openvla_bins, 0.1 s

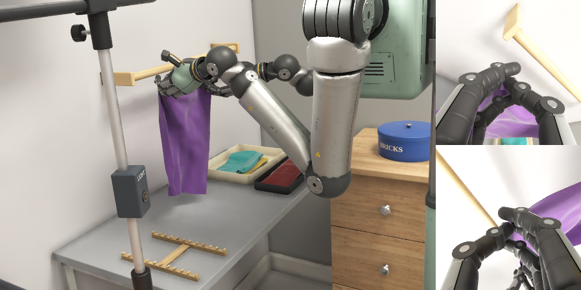R -21 -182 1438, -91 15 39, 10 98 -15, 0, tips 0 -2 143, 23 -3 143, 0 11 150, -23 -5 143. L -144 -166 1299, -65 12 75, 32 -85 42, 0, tips 0 3 143, 23 5 143, 0 -12 149, -23 7 143. Base. Camera 1393, -9 -95 -31

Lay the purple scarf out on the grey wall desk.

126 124 129 133 129 122 0 128 128 128 128 128 128 128 128 128 128 128 128 128 130 128 130 128 125 0 128 128 128 128 128 128 128 128 128 128 128 128 128 128 128
